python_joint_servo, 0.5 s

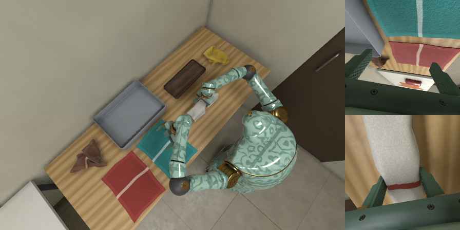R joints 128 18 -87 93 -117 119 -55, 556 -42 89, 1 -1 -100, 100 1 1, 60. L joints 164 46 -119 111 -140 138 -108, 555 339 195, 23 56 -80, -95 31 -6, 110. Torso joints 89. Base. Camera 361 428 1180, 25 -22 -94, -72 -70 -2
right.servo_j([2.226, 0.318, -1.519, 1.629, -2.045, 2.081, -0.962])
right.gripper.move(0.060)
left.servo_j([2.855, 0.803, -2.072, 1.942, -2.451, 2.407, -1.886])
left.gripper.move(0.110)
torso.move(0.089)
base.move(0.000, 0.000, 0.000)

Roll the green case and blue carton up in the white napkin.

right.gripper.move(0.058)
base.move(0.021, 0.000, 0.000)
